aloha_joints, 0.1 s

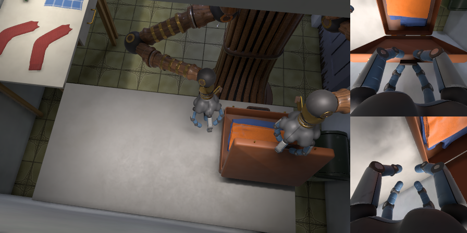R joints 79 70 -96 147 54 -86 51, 519 -249 199, 42 14 -90, 87 22 45, 55, tips 0 -37 179, 37 0 179, 0 37 179, -38 0 179. L joints 32 111 -79 103 103 -92 29, 656 39 469, 19 0 -98, -70 70 -13, 40, tips 0 30 179, 30 0 179, 0 -29 179, -29 1 179. Torso joints 347. Base. Camera 952 -327 1477, -33 -6 -94, -13 99 -2
[0.557, 1.942, -1.376, 1.803, 1.794, -1.609, 0.512, 0.20, 0.000, 0.030, 0.179, 0.030, 0.000, 0.179, 0.000, -0.029, 0.179, -0.029, 0.001, 0.179, 1.373, 1.227, -1.671, 2.563, 0.946, -1.495, 0.893, 0.28, 0.000, -0.037, 0.179, 0.037, 0.000, 0.179, 0.000, 0.037, 0.179, -0.038, 0.000, 0.179, 0.347, 0.000, 0.000, 0.000]

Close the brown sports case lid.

[0.575, 1.933, -1.361, 1.867, 1.772, -1.601, 0.558, 0.21, 0.000, 0.030, 0.179, 0.030, 0.000, 0.179, 0.000, -0.031, 0.180, -0.030, 0.000, 0.180, 1.370, 1.228, -1.668, 2.561, 0.949, -1.496, 0.894, 0.28, 0.000, -0.038, 0.179, 0.037, 0.000, 0.179, 0.000, 0.038, 0.179, -0.038, 0.000, 0.179, 0.346, 0.000, 0.000, 0.000]
